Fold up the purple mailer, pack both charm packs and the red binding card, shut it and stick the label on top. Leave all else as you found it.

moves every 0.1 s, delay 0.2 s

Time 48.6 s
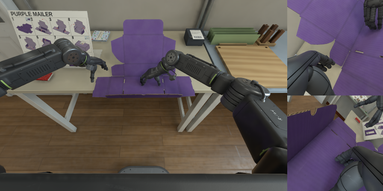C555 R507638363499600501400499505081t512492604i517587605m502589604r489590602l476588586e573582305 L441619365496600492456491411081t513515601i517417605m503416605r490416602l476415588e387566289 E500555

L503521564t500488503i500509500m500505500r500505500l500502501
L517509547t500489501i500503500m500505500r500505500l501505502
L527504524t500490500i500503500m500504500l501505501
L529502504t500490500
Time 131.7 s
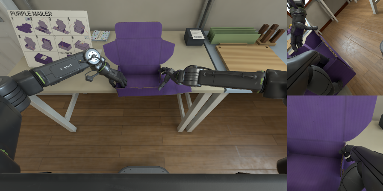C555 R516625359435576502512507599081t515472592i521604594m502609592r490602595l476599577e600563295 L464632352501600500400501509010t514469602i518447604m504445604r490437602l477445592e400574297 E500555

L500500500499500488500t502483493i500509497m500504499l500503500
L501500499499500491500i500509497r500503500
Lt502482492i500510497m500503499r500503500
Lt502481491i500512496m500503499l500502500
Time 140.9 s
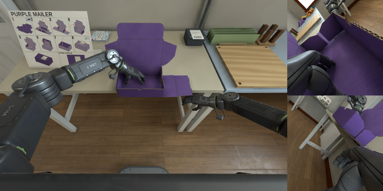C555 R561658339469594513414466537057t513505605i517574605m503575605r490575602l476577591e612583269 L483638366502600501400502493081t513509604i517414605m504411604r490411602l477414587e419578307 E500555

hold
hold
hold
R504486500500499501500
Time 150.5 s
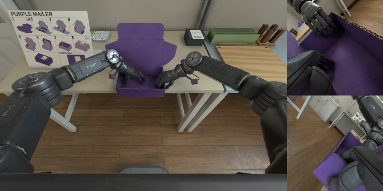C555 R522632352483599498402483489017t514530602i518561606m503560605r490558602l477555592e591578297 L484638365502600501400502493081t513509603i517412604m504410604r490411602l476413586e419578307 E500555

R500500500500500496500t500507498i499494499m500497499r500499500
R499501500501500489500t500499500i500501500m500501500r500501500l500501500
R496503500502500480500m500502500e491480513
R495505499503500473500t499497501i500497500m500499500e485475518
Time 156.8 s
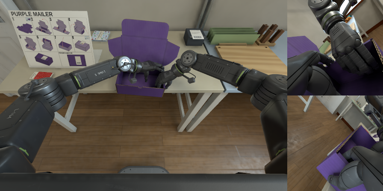C555 R522633352498600500401498489006t513534603i518553605m504551604r490551601l477550592e590574301 L511625367536592515414539467081t513510603i518407603m504405604r490411602l476413586e421582306 E500555

Rt500511496i500495498 Lm499519504
R500501500t501519491i499491497m500496498r500499500 L500508500i500511503m499519503
R500499500t502524488i499488496m500494498r500498500 L500504500m499519503
L500499500
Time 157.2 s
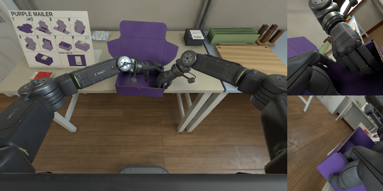C555 R522633352498600500401498489005t513535603i518553605m504551604r490551601l477550592e590574301 L511624367536592515414539467081t513510603i517411604m503407605r490411602l476413586e421582306 E500555

R500498500m500493497 L499495499m500517502
R500498500i500486495r500497499l500499500 L496489499
Rm500492496 L489482498498501504500i500503501
L470473495496503510500i500497499m500503500
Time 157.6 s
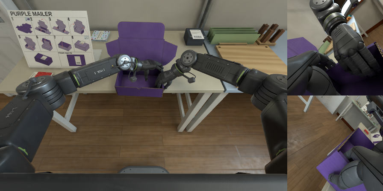C555 R522633351498600499401498489004t513537603i517554606m504552604r490550602l477550592e589573300 L510622367534593514413537466081t513510603i517417606m503415607r490411602l476413586e419579306 E500555

R501498498t501515493i500490497m500494498r500498499 L449465489494505517500i500493498m500489499
R509499500501501500500t501514493i499491497 L432463485493506522500i500493498m500486498
R520499504500502500500 L424465483492505522500
R533500508500504500500 L421469484493503520500m500495499
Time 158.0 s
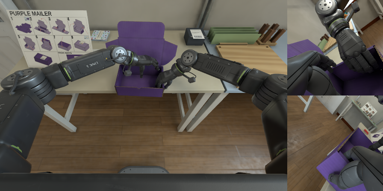C555 R522632351498600500401498489004t513536603i518554606m503552604r489550602l477549592e590573299 L499614364522597508408524468081t513510603i517415605m503419607r490411602l476413586e410568305 E500555

R543500511500505499500t501516492 L421473485493501517500
R549500513500505499500t502519491i500489497m501493497e513496490 L431479487495501514500
R551499513500505500500t502522489i500488496e511496492 L445484489496501510500
R551499513500505500500t502519491i500489497e509496493 L466491493
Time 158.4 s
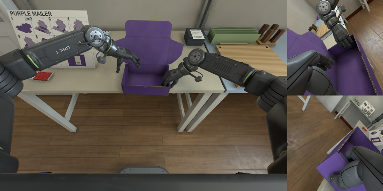C555 R534633354498600500400498493004t513536603i517553605m503552604r489550602l477549592e595573296 L472604359501600501405501470081t513510603i517412604m503412605r490411602l476413586e397558298 E500555

R551500513500506500500t502521489i500488496
R550500513500506499500t503522488i500487495m500492496
R550500513500506499500m500491496
R542499511
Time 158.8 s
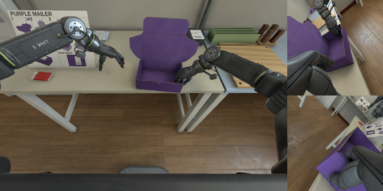C555 R551633359498600500400498499004t513536603i517553606m504552604r489550602l477549592e598572294 L460601357494600498405494471081t513510603i517412604m503411605r490411602l476413586e394557296 E500555

R533499508501503500500
R519499505501502499500
Rt502518491i500489497m500493497
R499500497500505495500t501507497i500496499m500497499r500499500
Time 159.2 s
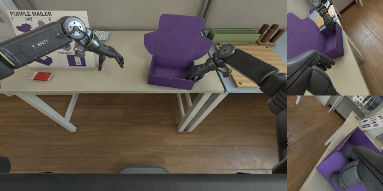C555 R566633363498600500400498505004t513536603i518553605m504552604r489550602l477549592e598572293 L460601357494600498405494471081t513510603i517412604m503411605r490411602l476413586e393557296 E500555

R493500494499509491500t500499500i500501500m500501500r500501500
R492498493499509491500t500499500l500502500
R495494495t500501500l500501500
R497480498t500501500l500501500e504488499
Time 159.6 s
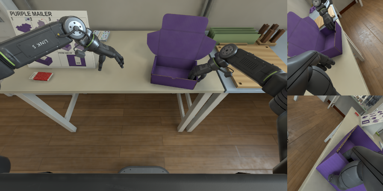C555 R566633362504600499401504511007t513534603i518554605m503552604r489551602l477549592e600571292 L460601357494600498405493471081t513510603i517412604m503411605r490411602l476413586e394557296 E500555

R500464499t500498500i500503500m500503500r500503500l500503500e505482501
R501452502t500486500i500509500m500511500r500509500l500510500e504479502
R502449504500501500500t500491500i500502500m500504500r500502500l500505500e502479503
R505456498500508500500t500489501i500505500m500506501r500506500l500508500
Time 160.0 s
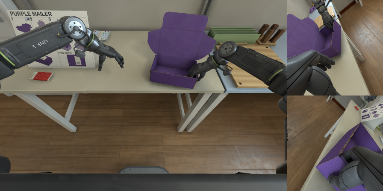C555 R565625362507600499401507514010t513532604i518556605m503555604r489553602l477552592e603565291 L460601357494600498405493471081t513510603i517412604m503411605r490411602l476413586e394557295 E500555

R508465490500516500500t500489501i500508500m500508501r500509500l500510500
R512473482500522501500t500485501i500514500m500514501r500512501l500515500
R513476479500523501500t500487500r500512500l501510500
R509483483500517501500i500505500m500505500
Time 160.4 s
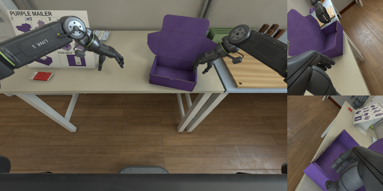C555 R567611361507600498403508525034t513518605i518565606m503564605r489562602l476564592e609559286 L460601357494600498405494471081t513510603i517412604m503411605r490411602l476413586e394557295 E500555

Rl500503500
R500497497t500498500i500499500
hold
Rl500501499
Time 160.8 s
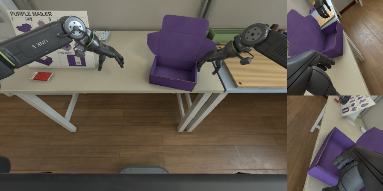C555 R570606356506600497410507542052t513508604i518572606m503572606r489572602l477573592e613557280 L460601357494600498405493471081t513510603i517412604m503411605r490411602l476413586e393557296 E500555

Rl500500499
hold
Rl500500499 L499499498
Rl500500499 L498499498
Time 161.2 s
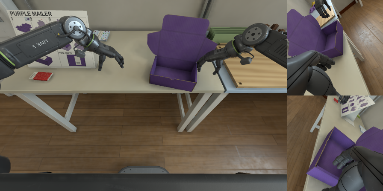C555 R570606356506600497410507542053t513507605i518572606m503572606r489572602l477572593e613557280 L460601357494600498405493471081t513510603i517412604m503411605r490411602l476413586e394557296 E500555

Rl500500499
Rl499504499
hold
hold
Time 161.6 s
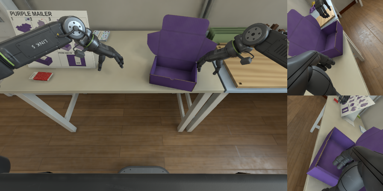C555 R570606356506600497410507542053t513507605i518572606m503572606r489572602l478569593e613557280 L460601357494600498405493471081t513510603i517412604m503411605r490411602l476413586e393557295 E500555

R499485495501503500500t500495500i500505500m500505500r500506500l500507498 L500499499
R497470489501508500500t500489500i500511500m500511500r500512500l500508497
R497452480503518501500t500484499i500513500m500516500r500515500l500511495
R498442472505528502500i500510499
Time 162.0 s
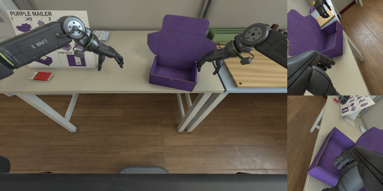C555 R570604356506600497410506544057t513505605i518574606m503574606r489575602l477575592e614556278 L460601357494600498405493471081t513510603i517412604m503411605r490411602l476413586e393557295 E500555

R500437466507537505500i500507499r500506500
R501437463507541507500r500503500l499505497
R501447467506537508500l499505497
R502459475505530507500l499505497
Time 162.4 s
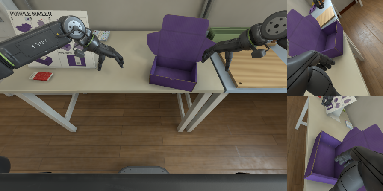C555 R569584347503600502430500572081t513490604i518587605m503588606r489588602l478581589e622551264 L460601357494600498405494471081t513510603i517412604m503411605r490411602l476413586e393557296 E500555

R501476486503518505500l499505497
hold
hold
hold
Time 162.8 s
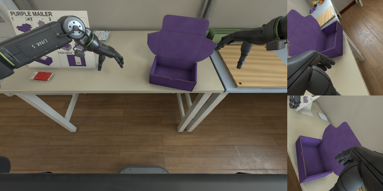C555 R570571340497600509458491590081t513490603i518589604m503589606r489589602l477584588e624549256 L460601357494600498405493471081t513510603i517412604m503411605r490411602l476413586e393557296 E500555

hold
hold
B504501505
B510502514
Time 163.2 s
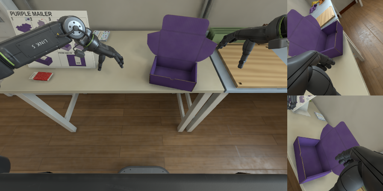C555 R570571339497600508458491590081t512490603i518589604m503589606r489589602l477585587e624549256 L460601357494600498405493471081t513510603i517412604m503411605r490411602l476413586e393557296 E500555

B517503525
R498500502 B523505535
B530507544
B536508553
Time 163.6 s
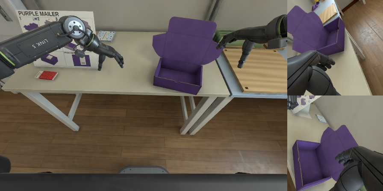C555 R570571340496600508458491590081t512490603i518589604m503589606r489589602l477585587e624549254 L460601358494600498405493471081t513510603i517412604m503411605r490411602l476413586e395557297 E500555

B542510561
B546512568
B550513574
B553513579
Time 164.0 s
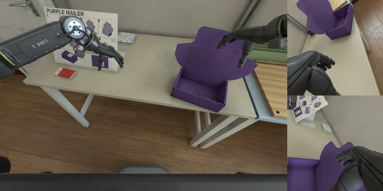C555 R570571340496600508458491590081t512490603i518589604m503589606r489589602l477585587e624549251 L460601357494600498405493471081t513510603i517412604m503411605r490411602l476413586e395557296 E500555

B555514582
B557515584
B558516586
B557515585
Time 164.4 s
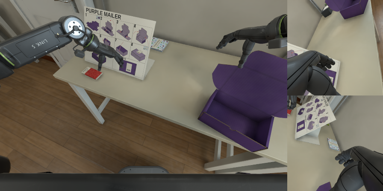C555 R570571339497600508458491590081t512490603i518589604m503589606r489589602l477585587e623549256 L460601357494600498405493471081t513510603i517412604m503411605r490411602l476413586e393557296 E500555

B555515583
R498499498500500500500 B554514580
R499498497 B551513576
B547512570
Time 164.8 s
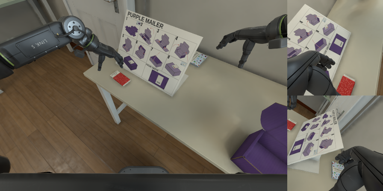C555 R570571339497600508458491590081t512490603i518589604m503589606r489589602l477585587e624549256 L460601357494600498405493471081t513510603i517412604m503411605r490411602l476413586e393557295 E500555

B542511563
B538509555
B532507546
B525505537
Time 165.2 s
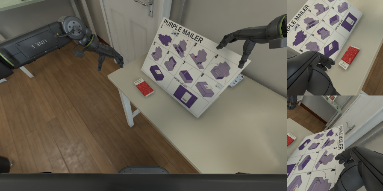C555 R570571339497600508458492590081t512490603i518589604m503589606r489589602l477585587e624549255 L460601357494600498405494471081t513510603i517412604m503411605r490411602l476413586e393556295 E500555

B518504527
B511502517
B505501507
hold
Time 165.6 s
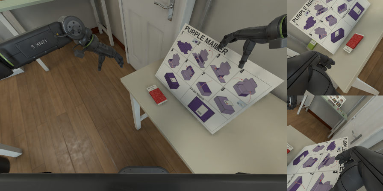C556 R570571339497600508458492590081t512490603i518589604m503589606r489589602l477585587e624549255 L460601356494600498405494471081t513510603i517412604m503411605r490411602l476413586e393556295 E500555

hold
hold
hold
hold
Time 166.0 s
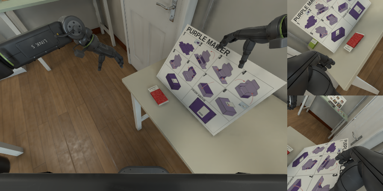C555 R570571339497600508458491590081t512490603i518589604m503589606r489589602l477585587e624549257 L460600357494600498405493471081t513510603i517412604m503411605r490411602l476413586e393557296 E500555

hold
hold
E497500
E481498
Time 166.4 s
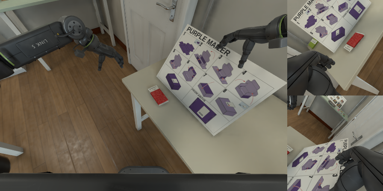C555 R570571339497600508458491590081t512490603i518589604m503589606r489589602l477585587e624549256 L460601357494600498405493471081t513510603i517412604m503411605r490411602l476413586e393557296 E500555

E453495
E419491
E387487
E364484
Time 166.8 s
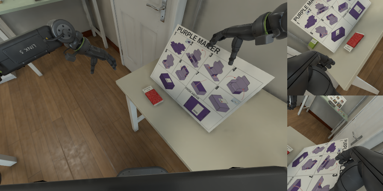C554 R553571349495600507445491583081t512490603i518589604m503589606r489589602l477585587e619549275 L442601350494600497410493457081t513510603i517412604m503411605r490411602l476413586e385557280 E492555

E353483
E356484
E372486
E401489
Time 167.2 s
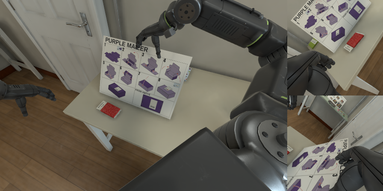C551 R481572360492600504409491540081t512490603i518589604m503589606r489589602l477585587e577550334 L387602301497600494448493415081t513510603i517412604m503411605r490411602l476413586e378558211 E459551

E438493
hold
hold
hold
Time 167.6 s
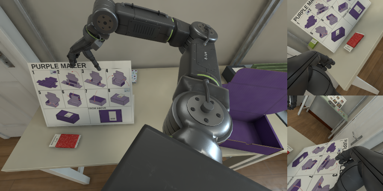C548 R440573347491600501401491507081t512490603i518589604m503589606r489589602l477585587e538551354 L371603260499600494479493402081t513510603i517412604m503411605r490411602l476413586e392559172 E439549

hold
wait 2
R500489510
R500479522500500499500
R501475542500502498500
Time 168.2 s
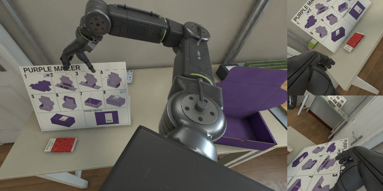C548 R438572347492600501401492506081t512490603i518589604m503589606r489589602l477585587e536551355 L370603258499600494481493402081t513510603i517412604m503411605r490411602l476413586e393559170 E438549

R504481556500503496500
R508497565500504495500
R511513567499504494500
R514529564500505493500
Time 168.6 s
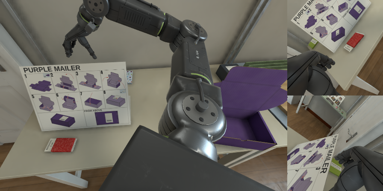C548 R439566364495600500400495508081t513490603i518589604m503589606r489589602l477585587e533550356 L370603258499600494481494402081t513510603i517412604m503411605r490411602l476413586e393559170 E438549

R516539560500505493500
R517546555501505493500
R518551551500505493500
R518555546500505494500
